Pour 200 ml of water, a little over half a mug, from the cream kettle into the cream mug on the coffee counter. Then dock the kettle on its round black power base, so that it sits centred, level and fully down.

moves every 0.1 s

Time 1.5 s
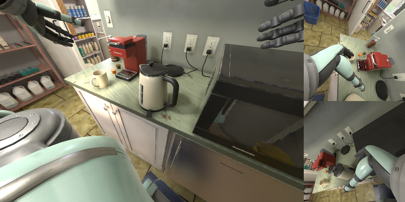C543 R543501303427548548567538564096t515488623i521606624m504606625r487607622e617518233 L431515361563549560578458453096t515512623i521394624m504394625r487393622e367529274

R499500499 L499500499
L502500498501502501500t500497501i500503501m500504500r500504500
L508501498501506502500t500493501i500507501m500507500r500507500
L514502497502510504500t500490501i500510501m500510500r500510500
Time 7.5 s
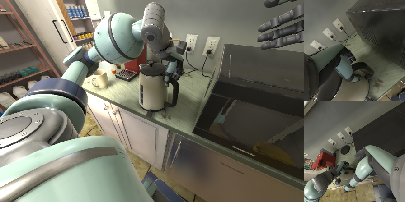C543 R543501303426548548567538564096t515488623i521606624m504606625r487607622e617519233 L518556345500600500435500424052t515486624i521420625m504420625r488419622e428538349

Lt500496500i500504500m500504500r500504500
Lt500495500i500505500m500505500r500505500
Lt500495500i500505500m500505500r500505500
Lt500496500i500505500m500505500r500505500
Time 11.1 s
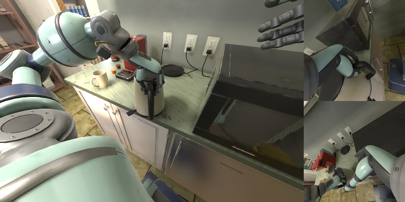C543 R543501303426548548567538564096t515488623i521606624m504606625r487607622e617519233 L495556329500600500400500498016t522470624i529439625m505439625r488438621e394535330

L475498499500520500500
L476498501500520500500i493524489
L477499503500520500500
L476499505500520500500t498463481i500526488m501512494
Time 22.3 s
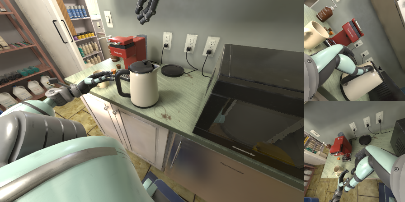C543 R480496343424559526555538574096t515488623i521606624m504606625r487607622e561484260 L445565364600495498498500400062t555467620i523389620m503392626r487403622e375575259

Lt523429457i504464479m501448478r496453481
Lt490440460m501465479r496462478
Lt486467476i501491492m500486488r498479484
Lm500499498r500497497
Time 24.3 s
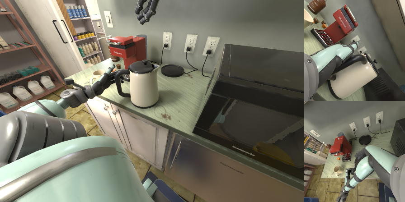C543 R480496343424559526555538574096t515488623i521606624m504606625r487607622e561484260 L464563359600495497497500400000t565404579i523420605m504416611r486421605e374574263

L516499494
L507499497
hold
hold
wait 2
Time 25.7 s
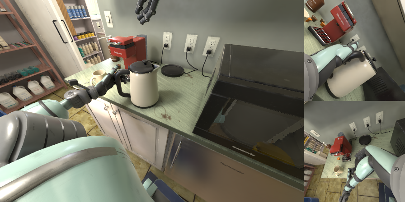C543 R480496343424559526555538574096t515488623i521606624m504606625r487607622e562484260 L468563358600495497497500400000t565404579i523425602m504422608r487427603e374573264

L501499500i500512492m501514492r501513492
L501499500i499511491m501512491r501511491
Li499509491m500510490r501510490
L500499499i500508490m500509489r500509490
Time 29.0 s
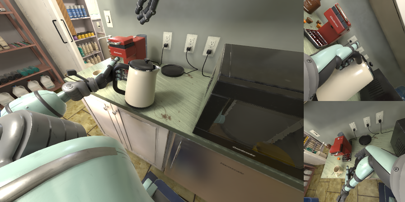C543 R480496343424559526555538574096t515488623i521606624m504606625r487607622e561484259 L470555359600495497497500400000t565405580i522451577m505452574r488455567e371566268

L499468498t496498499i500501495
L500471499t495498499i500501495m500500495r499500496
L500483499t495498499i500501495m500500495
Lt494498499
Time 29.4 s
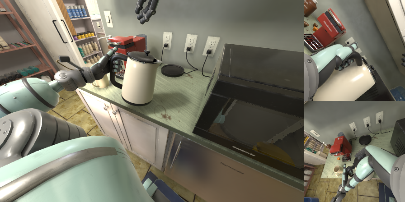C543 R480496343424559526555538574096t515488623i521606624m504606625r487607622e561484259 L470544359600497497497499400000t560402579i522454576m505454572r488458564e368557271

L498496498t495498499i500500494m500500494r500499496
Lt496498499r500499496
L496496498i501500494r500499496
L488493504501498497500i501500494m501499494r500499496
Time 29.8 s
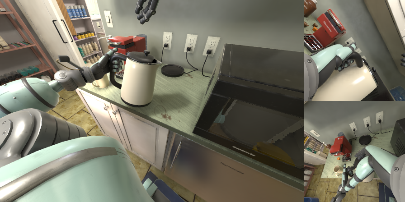C543 R480496343424559526555538574096t515488623i521606624m504606625r487607622e562484259 L470543359600496497497500400000t555400578i522455575m505456571r488459563e369557271

L478488510501497496500
L469483514502496495500i500500494r500499496
L463479517502495494500m500499494r500499496
L459478519502494493500i500500494e505515512
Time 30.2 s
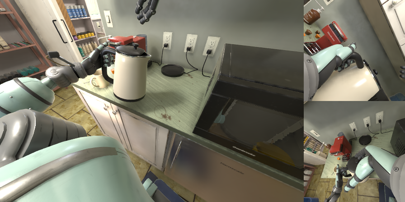C543 R480496343424559526555538574096t515488623i521606624m504606625r487607622e561484259 L461539365600492501502503400000t554400578i522456574m505457570r488460561e370563269

L457478519502494493500m500499494r500499496e506515514
L456477518503494493500e505511514
L456477517503494493500i500500494m500498494r500499496e503505515
L455478515503493493500m500498494r500498496e502503515
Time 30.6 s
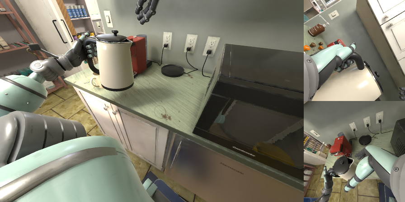C543 R480496343424559526555538574096t515488623i521606624m504606625r487607622e562484259 L440529375598484510512507401000t554400578i522458572m505459568r488462560e372570270

L454478514502493494500i500499494m500498494r500498496e501501515
L453479513502493496500i500499494m500498494r500498496e499495515
L453480513501493499500m500498494e498491517
L454483512500493505500i501499494m500498494r500498496e497488518
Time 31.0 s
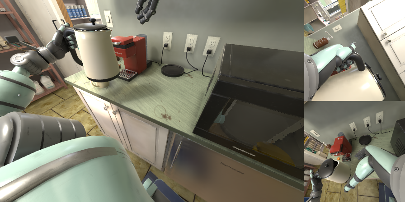C543 R480496343424559526555538574096t515488623i521606624m504606625r487607622e562484259 L421522382596481520522510403000t554400578i522460571m505460567r488463558e373570272

L455486511500493510500m500498494e495481517
L459490509499493513500i500499494m500497494r499498496
L462492508498494515500i500499494m501497494
L467495507498494516500i500499494m501497494r500498496
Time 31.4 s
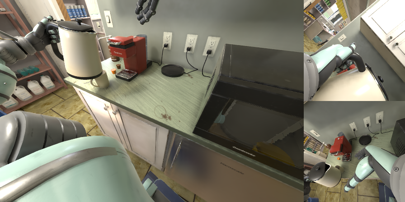C543 R480496343424559526555538574096t515488623i521606624m504606625r487607622e562484259 L403519388596500529529516405000t554400578i522461569m505461565r488463557e371563276

L470498507498495516500t502501501m500497494
L473501507497495516500t505502501i500499494m500497494r500497496
L475505506497495516500t507503501m500497494
L478510505497496516500t508503501i500498494m500497493r499497496
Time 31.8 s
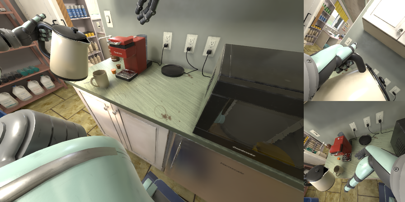C543 R480496343424559526555538574096t515488623i521606624m504606625r487607622e562484259 L391522392590524536531521407000t559402579i522462568m505462564r488464556e369555279

L480514504497496517500
L483516504496497518500i501498494
L486518503496497518500r500497496
L489519502496498516500
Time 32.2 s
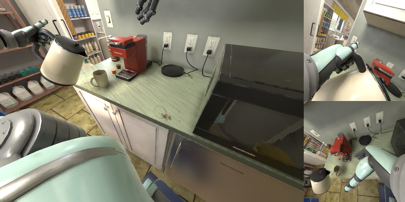C543 R480496343424559526555538574096t515488623i521606624m504606625r487607622e562484259 L384530395581544538530525408000t565404579i522462567m505462563r488464555e368550280

L491518501496498515500i500498494
L493514501496499513500m500497493
L494509499497499510500
L496503498498500506500r500497496
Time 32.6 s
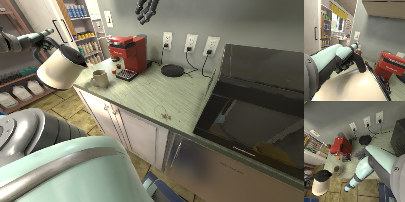C543 R480496343424559526555538574096t515488623i521606624m504606625r487607622e562484259 L380539396570560538527527407000t566404579i522462567m505463563r488464555e368549279

L498498497498500503500
hold
L500495497498500502500
hold
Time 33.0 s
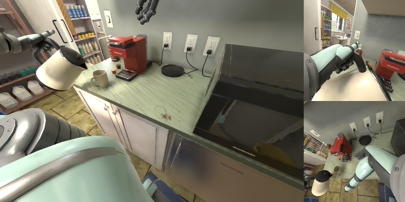C543 R480496343424559526555538574096t515488623i521606624m504606625r487607622e562484259 L380541396568563537526527407000t566404579i522462567m505463563r488464555e368548279

L499495498498500502500
L499496498
L500496498499499503500
L502496500502497505500
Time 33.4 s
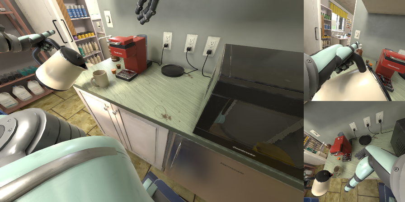C543 R480496343424559526555538574096t515488623i521606624m504606625r487607622e562484259 L380541397568564537526526407000t566404579i522462567m505463562r488464555e368548279

L504496503505495508500
L506496505506494509500
L507496505506494509500
L506496505507494509500
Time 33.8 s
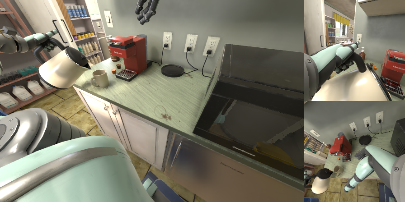C543 R480496343424559526555538574096t515488623i521606624m504606625r487607622e562484259 L382541400557566549530538413000t566404579i522462566m505463562r488464555e367547276

L505496504506495509500
L503496501504497506500m500497494
Lt499500501i500499494r499497496
Lm500496494
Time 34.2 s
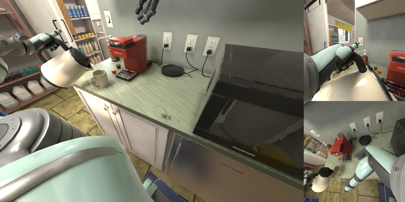C543 R480496343424559526555538574096t515488623i521606624m504606625r487607622e562484259 L384541402550565556532547417000t566404579i522462566m505463562r488464554e367547274

hold
Lr500497496
L499495497m500496494
L499494496r500497496
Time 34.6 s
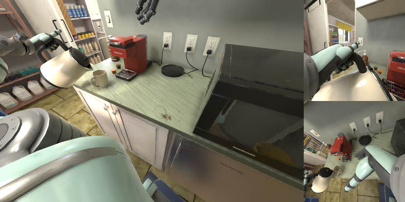C543 R480496343424559526555538574096t515488623i521606624m504606625r487607622e562484259 L384541402551565556532547417000t566405579i522463565m505463561r488465554e367547274

L500493496m500496494
hold
L499495497498500502500
Lm500496494r499497496
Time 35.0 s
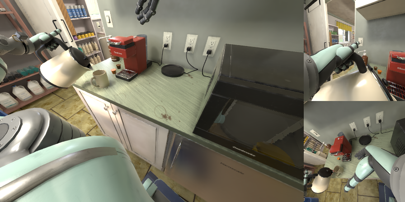C543 R480496343424559526555538574096t515488623i521606624m504606625r487607622e562484259 L384541402551566556532546417000t566405579i522463565m505464561r488465553e367547274

hold
Li500498494
Lm500496494r500497496
hold
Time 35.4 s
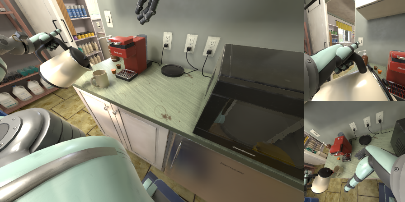C543 R480496343424559526555538574096t515488623i521606624m504606625r487607622e562484259 L384541402550566556532546417000t566405579i522463565m505464561r488465553e367546274

hold
hold
hold
Lm500496494
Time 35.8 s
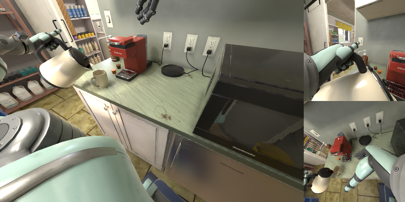C543 R480496343424559526555538574096t515488623i521606624m504606625r487607622e562484259 L384541402550566556532546417000t566405579i522463565m505464561r489465553e367546274

hold
hold
hold
hold
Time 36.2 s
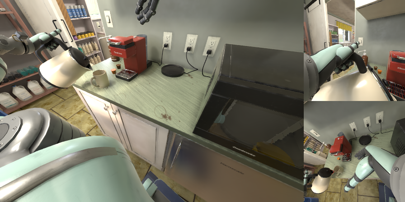C543 R480496343424559526555538574096t515488623i521606624m504606625r487607622e562484259 L384541402550566556532546417000t566405579i522463565m505464561r489465553e367546274

hold
hold
hold
hold
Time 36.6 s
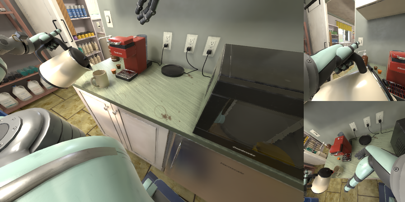C543 R480496343424559526555538574096t515488623i521606624m504606625r487607622e562484259 L384541402550566556532546417000t566405579i522463565m505464561r489465553e367546274

hold
hold
hold
hold
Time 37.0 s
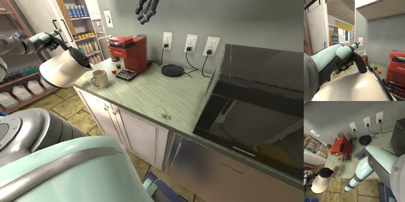C543 R480496343424559526555538574096t515488623i521606624m504606625r487607622e562484259 L384541402550566556532546417000t566405579i522463565m505464561r489465553e367546274

hold
hold
hold
hold
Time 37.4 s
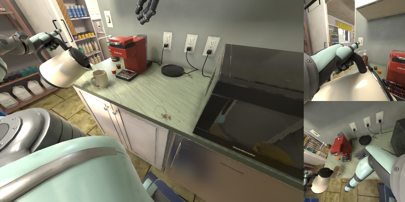C543 R480496343424559526555538574096t515488623i521606624m504606625r487607622e562484259 L384541402550566556532546417000t566405579i522463565m505464561r489465553e367546274

L502493500499500505500
L505491503499500508500
L507490504499500509500r499497496
L507490504498500510500
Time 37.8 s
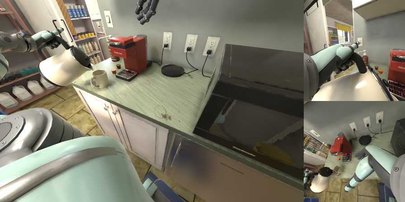C543 R480496343424559526555538574096t515488623i521606624m504606625r487607622e562484259 L386540404546569556529549417000t566405579i522463565m505464560r488465553e367544276

L506490504499500510500
L505490504499500509500
L503492501499500506500
Lm500496494
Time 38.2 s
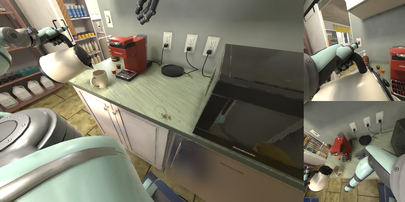C543 R480496343424559526555538574096t515488623i521606624m504606625r487607622e562484259 L388538407539573557524551418000t566405579i522463565m505464560r488465553e367540278

hold
hold
hold
L499495497498500503500
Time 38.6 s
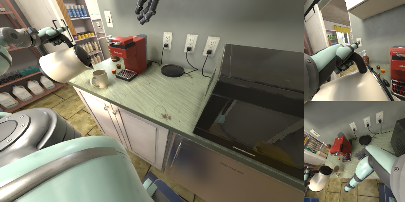C543 R480496343424559526555538574096t515488623i521606624m504606625r487607622e562484259 L388538406539572557524551418000t566405579i522463565m505464560r488465553e367540278

hold
L500494497498500504500
L502493497498500505500
L504492498498500506500
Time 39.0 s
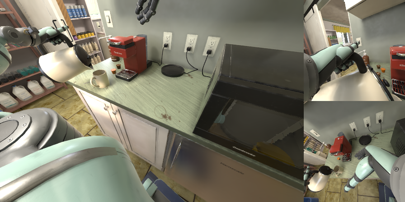C543 R480496343424559526555538574096t515488623i521606624m504606625r487607622e562484259 L389538407537574556523551417000t566405579i522463565m505464560r488465553e367539278

L504492498498500506500
L504493498498500506500
L504493498498500506500
L503493497498501505500
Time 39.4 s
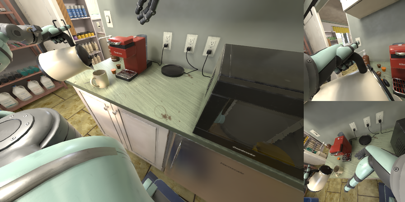C543 R480496343424559526555538574096t515488623i521606624m504606625r487607622e562484259 L390537407533576556520552417000t566405579i522463565m505464560r488465553e367537279

hold
L500495497498500503500
L499495497
hold
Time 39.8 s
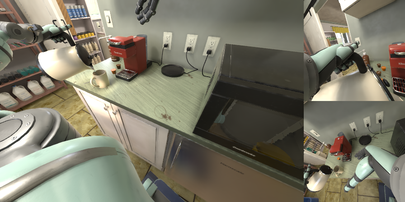C543 R480496343424559526555538574096t515488623i521606624m504606625r487607622e562484259 L391536407532577555519551416000t566405579i522463565m505464560r488465553e367537280

hold
L500495497
L501494497498500504500
hold
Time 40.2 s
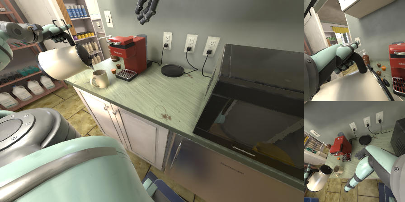C543 R480496343424559526555538574096t515488623i521606624m504606625r487607622e562484259 L391536407532577555519551416000t566405579i522463565m505464560r488465553e367536280

L501494497498500504500
L501494497499500504500
L502494497499500504500
hold
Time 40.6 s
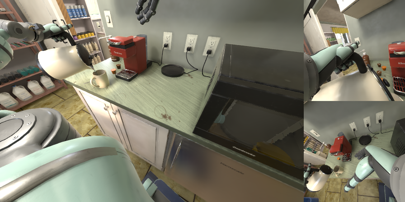C543 R480496343424559526555538574096t515488623i521606624m504606625r487607622e562484259 L392536407530578555518552416000t566405579i522463565m505464560r488465553e367536280

hold
L499495497498501503500
hold
hold
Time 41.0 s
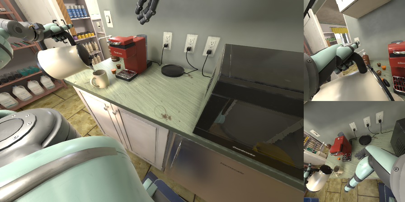C543 R480496343424559526555538574096t515488623i521606624m504606625r487607622e562484259 L392535407530579554517552416000t566405579i522463565m505464560r488465553e367535280

hold
L500495497
L501495497499500503500
L501495497498500504500
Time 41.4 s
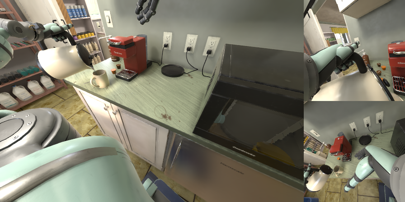C543 R480496343424559526555538574096t515488623i521606624m504606625r487607622e562484259 L392535407530578554517552416000t566405579i522463565m505464560r488465553e367535280

L501495497
L500495497498500504500
L500495497
L500495497
